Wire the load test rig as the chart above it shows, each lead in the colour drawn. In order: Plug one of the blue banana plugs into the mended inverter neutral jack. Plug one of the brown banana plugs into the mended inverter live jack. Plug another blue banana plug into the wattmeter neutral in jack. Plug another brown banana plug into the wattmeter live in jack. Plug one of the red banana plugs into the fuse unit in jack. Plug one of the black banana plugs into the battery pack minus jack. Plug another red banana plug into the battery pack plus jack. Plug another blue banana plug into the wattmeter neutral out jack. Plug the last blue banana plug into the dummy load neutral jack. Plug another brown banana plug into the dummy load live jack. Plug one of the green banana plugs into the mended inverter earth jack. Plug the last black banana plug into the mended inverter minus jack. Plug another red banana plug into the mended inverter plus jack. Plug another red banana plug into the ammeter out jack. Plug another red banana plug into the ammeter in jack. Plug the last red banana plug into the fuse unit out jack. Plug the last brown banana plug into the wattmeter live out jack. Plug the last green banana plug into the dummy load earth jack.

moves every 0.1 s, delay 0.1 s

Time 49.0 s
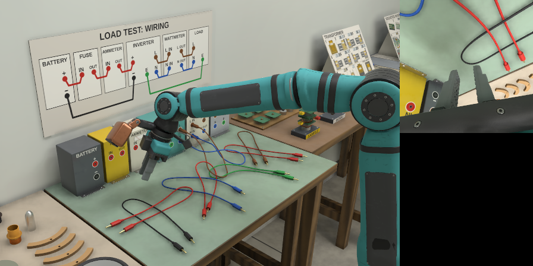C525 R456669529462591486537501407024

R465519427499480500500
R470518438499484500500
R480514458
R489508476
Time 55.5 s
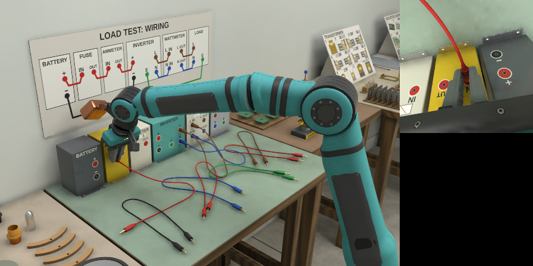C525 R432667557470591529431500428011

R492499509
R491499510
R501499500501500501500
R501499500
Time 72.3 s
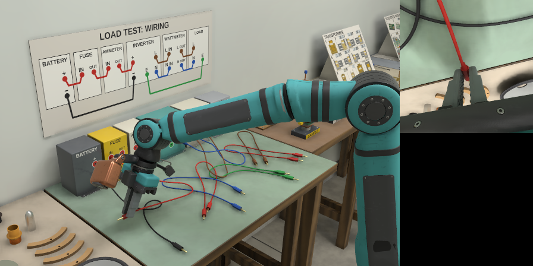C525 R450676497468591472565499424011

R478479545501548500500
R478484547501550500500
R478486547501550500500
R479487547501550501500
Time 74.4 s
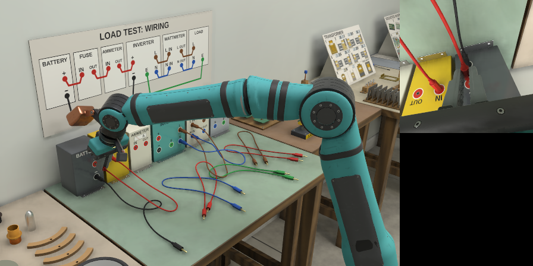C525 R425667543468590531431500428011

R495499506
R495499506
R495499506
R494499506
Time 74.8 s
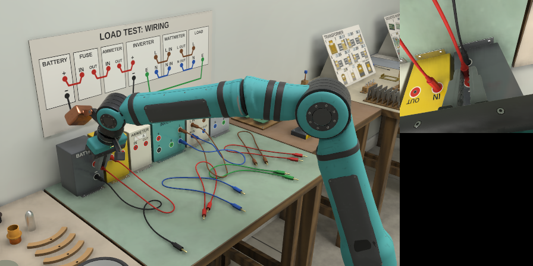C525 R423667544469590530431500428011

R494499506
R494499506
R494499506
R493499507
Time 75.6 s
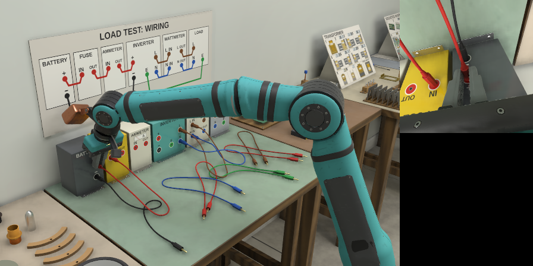C525 R421667546470591529431501428011

R501499500501500502500
hold
R501499500
hold
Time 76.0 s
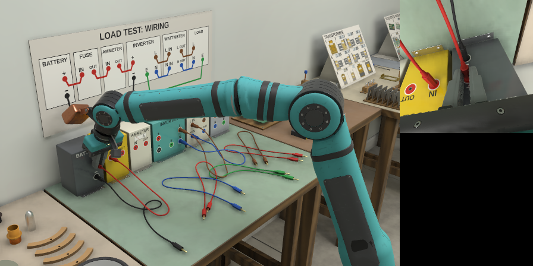C525 R421667547470591529431500428011

hold
R501498500500500500500
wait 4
R502498500500500500513
hold
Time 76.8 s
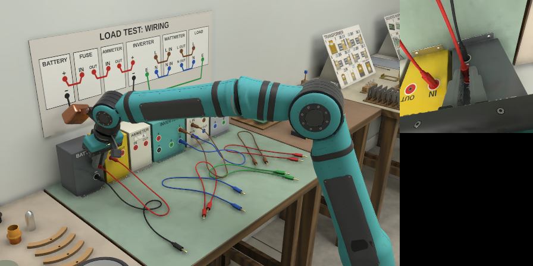C525 R421667547470591529431500428013

hold
R501499500
R505494496501499501500
R514482488502497502500
R526474481501490502500
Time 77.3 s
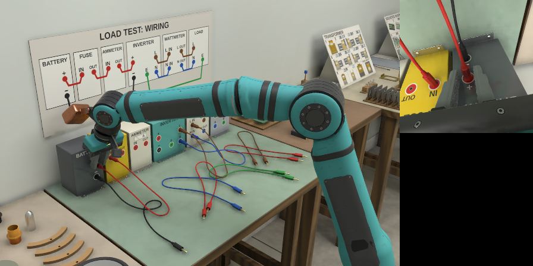C525 R421667546470591529431500428024

R540474477501477501500
R548483478499465500500
R552493482499456499500
R552500485499451498500
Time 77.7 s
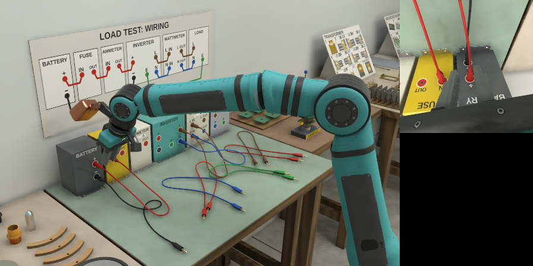C525 R432660540463590522450501413024

R551504486499449497500
R551505487499449496500
R551506487499449495500
R552506487500449495500
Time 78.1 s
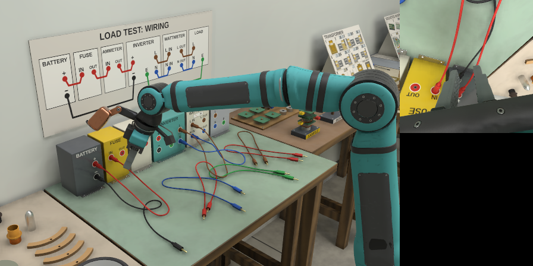C525 R448661536460592501500501400024

R553506487500448496500
R553506486500448497500
R554507487500448497500
R555507487500448498500
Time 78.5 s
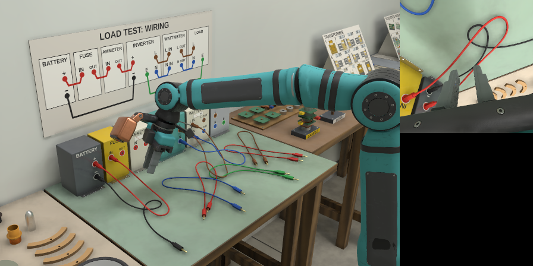C525 R464664532468593482552501414024

R555507488499449499500
R556508488498449500500
R556508489496449500500
R556509489495448500500
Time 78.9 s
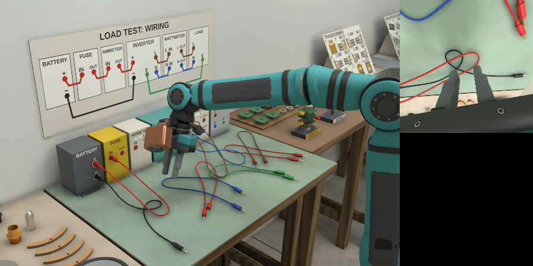C525 R480666528482593468588501453024

R556508490494448500500
R556509490494448499500
R558510490494449498500
R561511491495449498500
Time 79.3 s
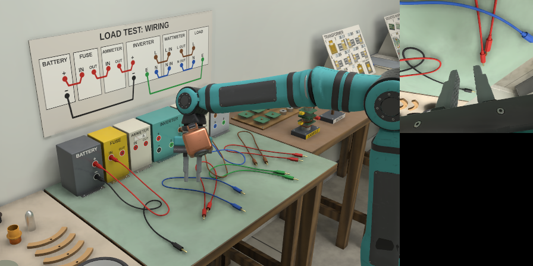C525 R497669525501591459600501506024

R566514490495449497500
R569515490496451497500
R568517490498457497500
R557515492499467497500
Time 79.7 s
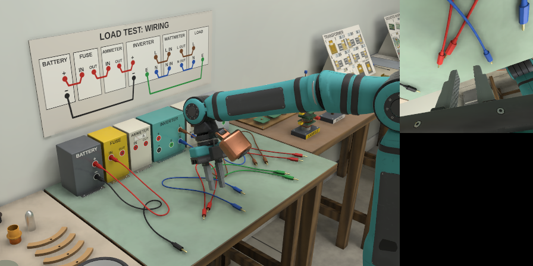C525 R516674522524589461584502555024

R538510495500479498500
hold
R508501499
hold
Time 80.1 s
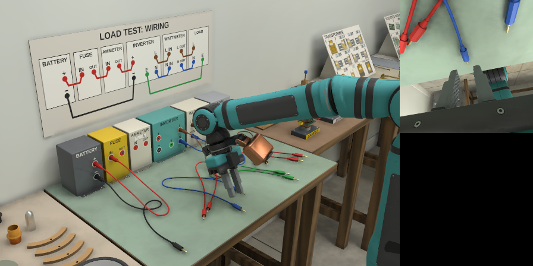C525 R527677521533588467569501573024

hold
hold
R501510499499501499500
R501520498499501498500
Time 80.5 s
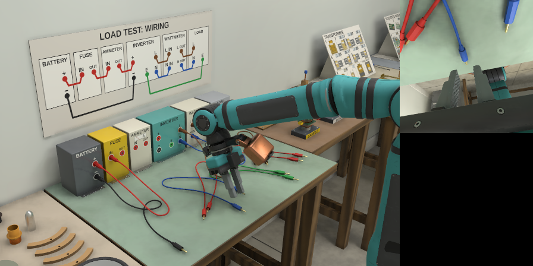C525 R528677521534588468568500573024

R501529498
R501530498
R501522498
hold
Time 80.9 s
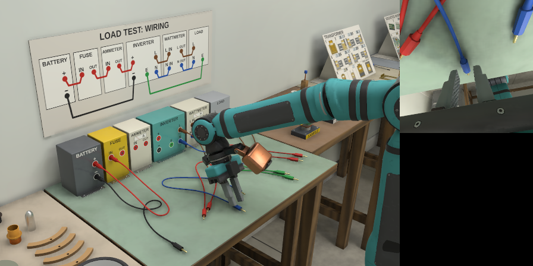C525 R528685520535587467569500573024

hold
R501500500500500500476
hold
R501499500
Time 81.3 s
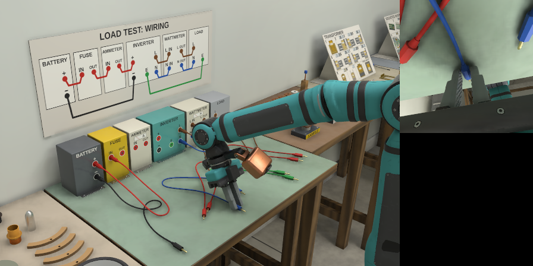C525 R528687520535587467569500573011

hold
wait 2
R500481501500501501500
R500464504500504501500
R498451516500516501500
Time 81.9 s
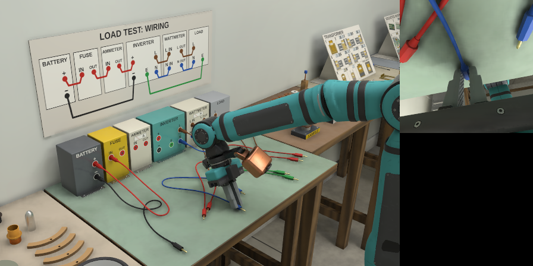C525 R528686520535587466569500572011

R497452530501529500500
R495463544501540501500
R494476552502547501500
R494485555504550502500
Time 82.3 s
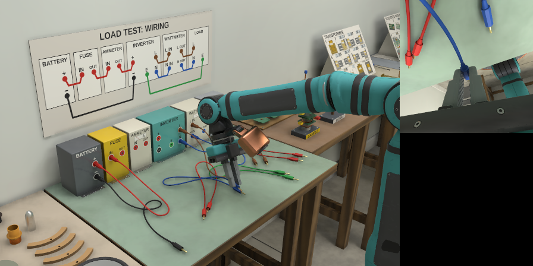C525 R527672529524588459587500550011

R493489557505551501500
R493490557506551501500
R493491558506551500500
R493491558506551500500
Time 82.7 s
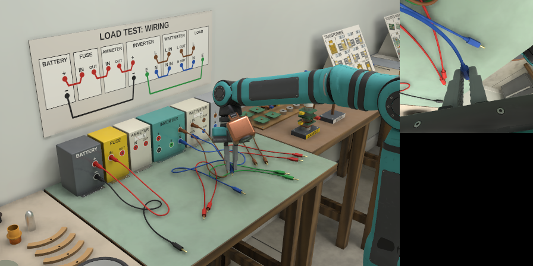C525 R524669546500590456600500499011

R493491559506552499500
R492491560505552499500
R492492560503552499500
R493492561501552500500
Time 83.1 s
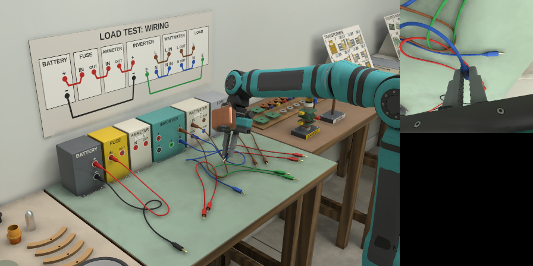C525 R522667564480592467585499447011

R494493561500552502500
R494494561500552503500
R494493561500551505500
R495494561500551506500
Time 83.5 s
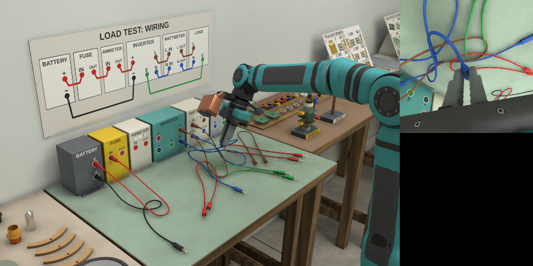C525 R520665583465592481545499411011

R495494561500551507500
R496494561501552507500
R496494561502552507500
R497494561503552506500
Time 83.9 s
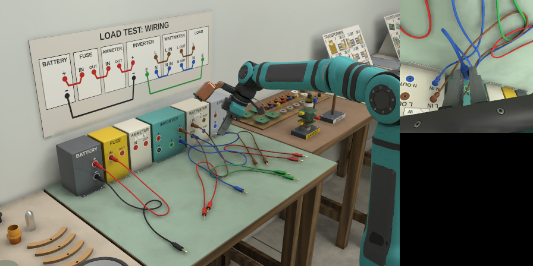C525 R518664602455589503493499400011

R496497561504551505500
R491512560503545504500
R485530557503537503500
R481544546502525501500
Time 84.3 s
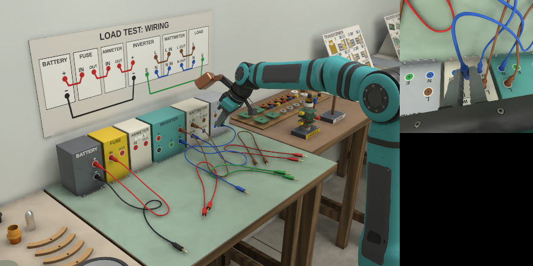C525 R517664621458587527444499417011

R481547533
R485535517502506500500
R492520507
hold
